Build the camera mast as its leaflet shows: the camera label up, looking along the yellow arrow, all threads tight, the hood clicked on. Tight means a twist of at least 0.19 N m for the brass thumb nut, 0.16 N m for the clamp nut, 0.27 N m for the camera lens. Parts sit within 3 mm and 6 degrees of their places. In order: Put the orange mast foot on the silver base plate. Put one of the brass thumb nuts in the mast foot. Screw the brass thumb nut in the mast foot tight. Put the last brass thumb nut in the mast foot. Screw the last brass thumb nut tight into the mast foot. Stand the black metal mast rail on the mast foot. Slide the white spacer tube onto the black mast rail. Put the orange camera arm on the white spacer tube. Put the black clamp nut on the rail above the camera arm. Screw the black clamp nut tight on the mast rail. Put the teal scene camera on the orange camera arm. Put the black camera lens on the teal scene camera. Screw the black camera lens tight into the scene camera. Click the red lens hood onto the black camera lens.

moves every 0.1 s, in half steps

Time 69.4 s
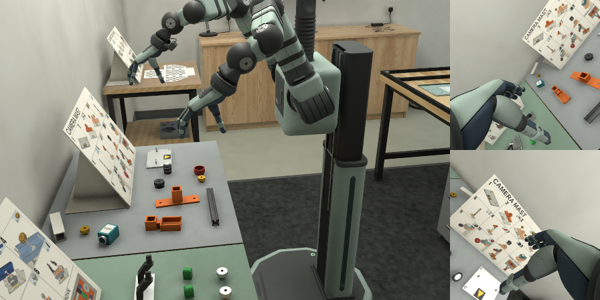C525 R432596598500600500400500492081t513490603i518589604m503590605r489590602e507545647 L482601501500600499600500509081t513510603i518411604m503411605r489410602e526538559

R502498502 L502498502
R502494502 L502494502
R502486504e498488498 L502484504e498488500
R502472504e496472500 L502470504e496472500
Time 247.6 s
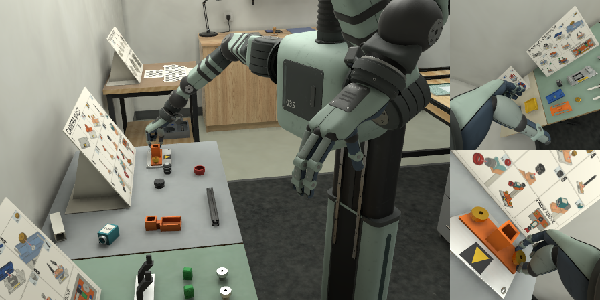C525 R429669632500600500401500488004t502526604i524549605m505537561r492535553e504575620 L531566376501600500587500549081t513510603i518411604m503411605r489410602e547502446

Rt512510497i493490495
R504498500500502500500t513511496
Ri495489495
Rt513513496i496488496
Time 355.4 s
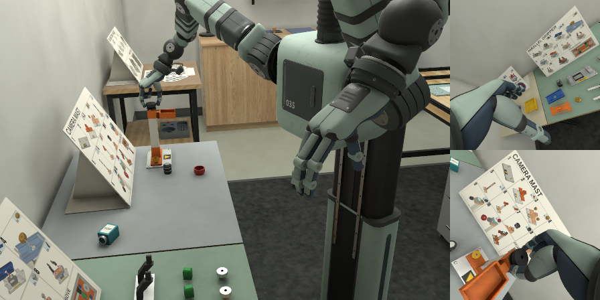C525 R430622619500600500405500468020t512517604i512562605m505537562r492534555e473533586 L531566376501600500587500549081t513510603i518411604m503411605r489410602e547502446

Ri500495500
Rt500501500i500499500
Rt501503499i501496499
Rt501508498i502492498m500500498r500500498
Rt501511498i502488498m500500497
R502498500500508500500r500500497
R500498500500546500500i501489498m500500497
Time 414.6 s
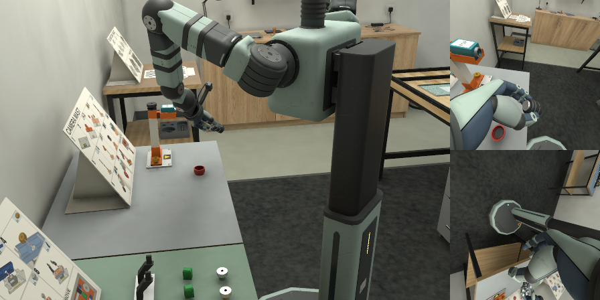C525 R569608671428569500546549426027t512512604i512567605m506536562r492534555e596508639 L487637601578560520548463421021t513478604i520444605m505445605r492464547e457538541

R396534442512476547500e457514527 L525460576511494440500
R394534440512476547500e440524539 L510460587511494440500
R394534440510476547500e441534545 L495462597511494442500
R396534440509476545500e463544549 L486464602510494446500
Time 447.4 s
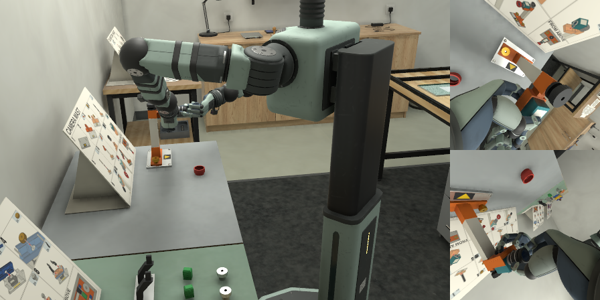C525 R457631622401495489510515402013t513522605i513557605m505537553r491535547e552582663 L444632619496501600504400501033t512486604i520441605m504441605r492463547e445559519

R504498498488500499500t501510498i501491498
Rt502507499i501494499
Rr500500501
Rt501507498m500500501
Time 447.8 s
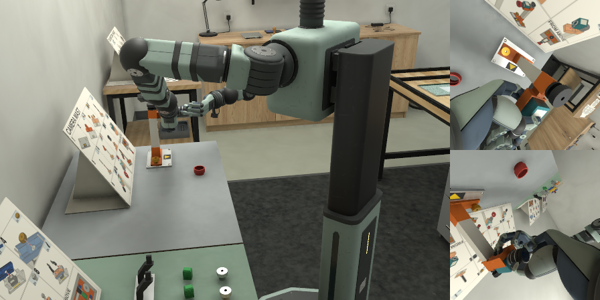C525 R457631622401495489510510401014t514521605i513557605m505537553r491536547e553584662 L444632619496501600504400501033t512486604i520441605m504440605r492463547e445559519

hold
hold
R502498498508500501500t500506499i500495499
R502498498521502504500t500502500i500498500
R502498498551504506500t500500501i500501500
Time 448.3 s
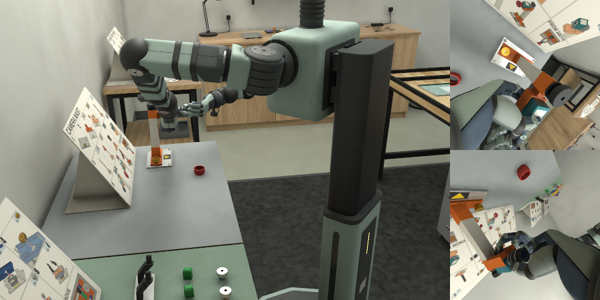C525 R457630622401495489510517402014t514521605i513558606m505537554r491536548e552581663 L444632619496501600504400501033t512486604i520441605m504441605r492463547e445559519

R502500498582504509500t500499500
R502500498596504511500
R504500498598506511500t500499500i501501500
R504500500598506509500t499497500i500503500
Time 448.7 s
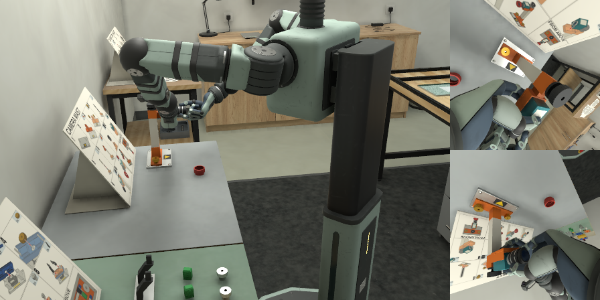C525 R457631622401494489503575434016t514519605i513559606m505537554r491536548e547561661 L443632619496501600504400501033t512486604i520441605m504440605r492463547e445559519

R502500502598506509500t499495500i500504500
R502500500598506511500t500497500
R502500500598506511500t500499500m500499504r500499504
R502498500598506511500m500499506r500498505
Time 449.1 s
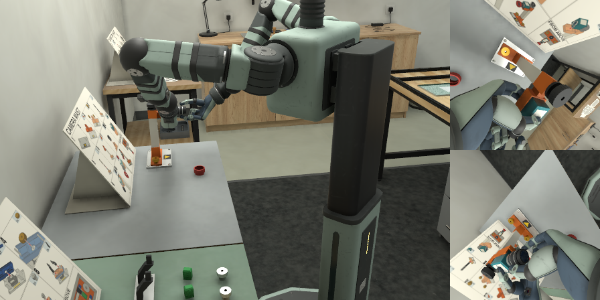C525 R457631623401495488495600502022t513516605i513563606m505537555r491536548e536548650 L443632619496501600504400501033t512486604i520441605m504440605r492463547e445559519

R502498500596506511500t499500500m500499506r500498506
R502500500596506511500m500500504r500499504 Li497520494
R502498498590506512500m500500503r500500503
R502496496556504510500
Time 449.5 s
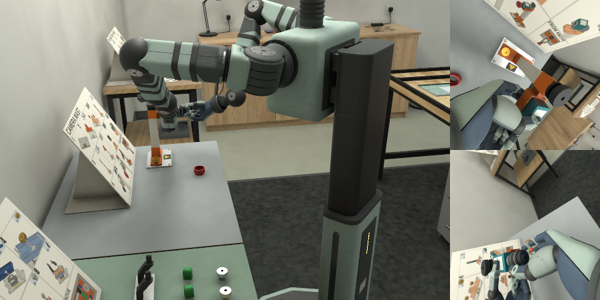C525 R457630622401496488488573568021t513516605i513563606m505536561r491534554e524552639 L443632618496500600504400501033t512486604i519441606m504441605r492463547e445559519

R502498500r500500501 Lm500517494
hold
hold
R502500498500502500500 Lm500517493
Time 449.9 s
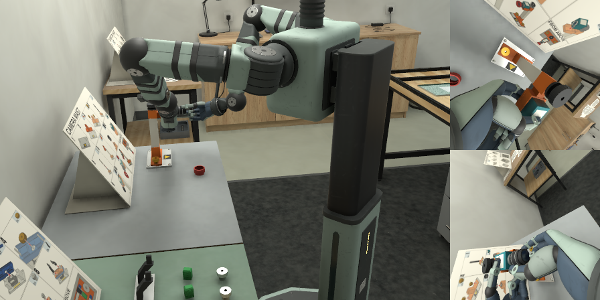C525 R457630622401495488488567573021t513516605i513563606m505536562r492534555e524556639 L444632619496501600504400501033t512486604i519441606m504440605r492463547e445559519

hold
hold
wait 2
Rt500504500i500497500
Rt500507500i500494500
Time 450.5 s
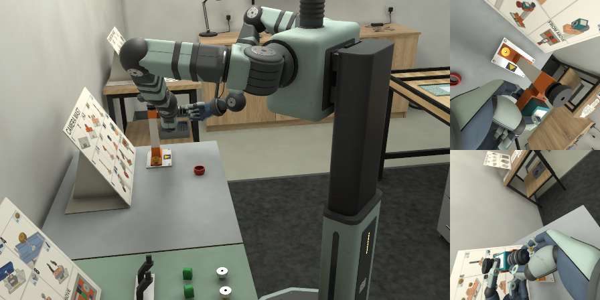C525 R457630622401495489488567573019t513517605i513562606m505536562r492534555e524557640 L443632619496501600504400501033t512486604i519441606m505440605r492463547e445559519

hold
Rt500506500i500494500
Rt500502499i500498499
Rt500507498i500492498m500500499r500500499
Rt501513496i502487496m500500497r500500497
Rt501516496i502485496
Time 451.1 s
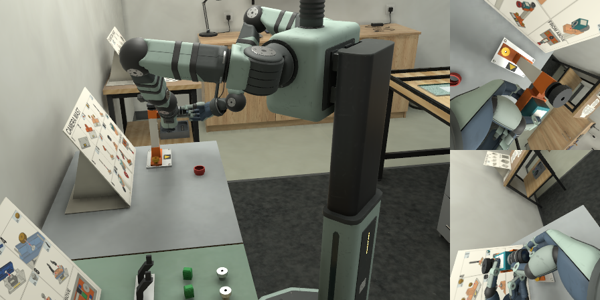C525 R457631622401495489488567573013t513522605i513558605m505536561r492534554e524557640 L443632619496501600504400501033t512486604i519441606m505440605r492463547e445559519

R504498500490500499500t501515496m500500497
R502500500453498495500m500500497r500500498
R502502500418498491500r500500498
R502500498404496487500t502515496m500500497r500500498
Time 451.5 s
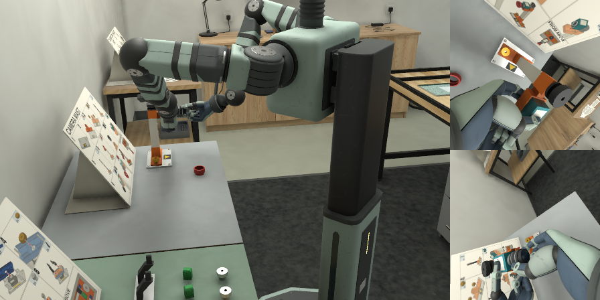C525 R457631622401495490491587548012t512521605i513556605m505536557r492534551e526548640 L443632619496501600504400501033t512486604i519441606m505440605r492463547e445559519

R502498498398492488500
R502498500396492490500m500500497r500500498
R502498500398494490500
R502496498398494490500
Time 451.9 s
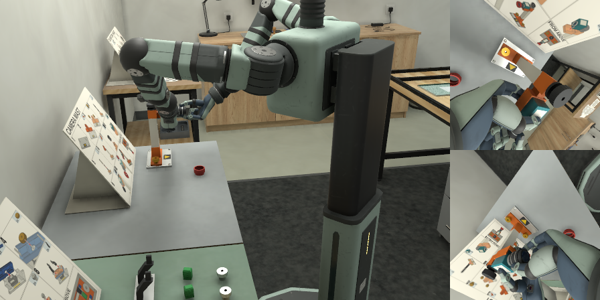C525 R457631622401496490498597474013t512521605i513556605m505536554r492534549e540551654 L443632619496501600504400501033t512486604i519441606m505440605r492463547e445559519

R500496498398492490500m500501499r500501498
R500496498398492490500
R500498500400494490500
R502498500400494490500
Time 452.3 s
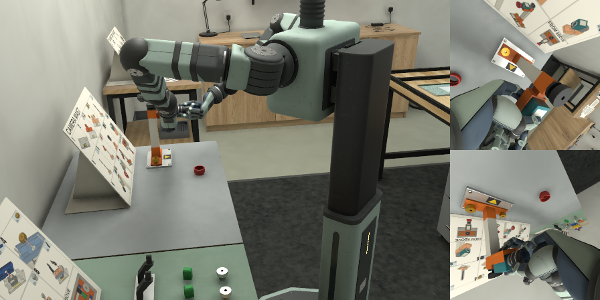C525 R457631622401496489507551414013t512521605i513556605m505537553r492535548e549569663 L443632619496501600504400501033t513486604i519441606m505441605r492463547e445559519

R502498500410494492500t503516496m500501499r500501499
R502498500447496496500
Li499519494
R500498496498500500500
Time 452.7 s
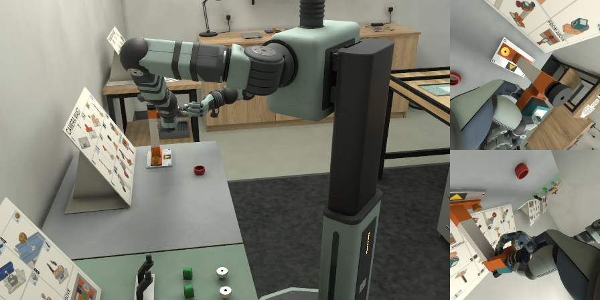C525 R457631623401495489511511401013t512521605i513556605m505538552r491536547e553584662 L443632619496501600504400501033t513486604i520441606m505441605r492463547e445559519

hold
Li497519494
R502498498
hold
hold
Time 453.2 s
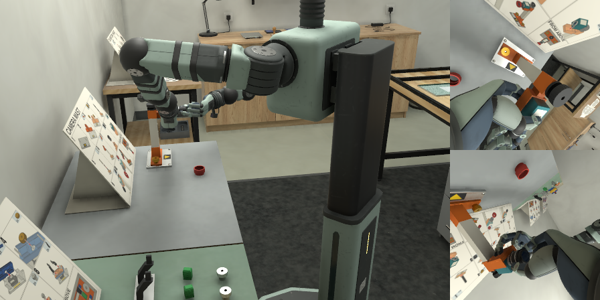C525 R457631622401495489511511401013t512521605i513556605m505538552r491536547e553584662 L443632619496501600504400501033t513486604i520441606m505441605r492463547e445559519

R500496496506500501500t502514496i501489497 Lt502465488
R500496496521500504500t501506499i500495499
R499496494551502508500t499500500i501500500
R501498494582504511500t499499500i501500500
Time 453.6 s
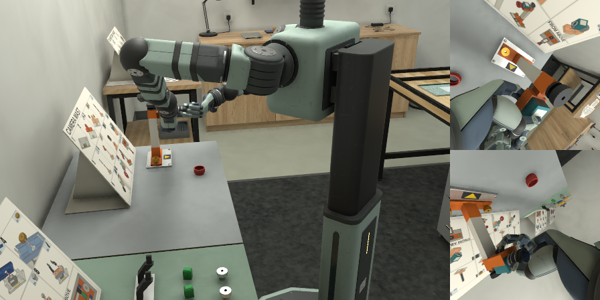C525 R457630622401494489508537408015t514520605i513557605m505538552r491536547e551577663 L443632619496501600504400501033t512486604i520441606m505441605r492463547e445559519

R502498496596506511500i501501500
R502500498598506509500t499500500i500501500
R504500500598506509500t500499500i500502500
R504500502598506511500t500495500i500504500
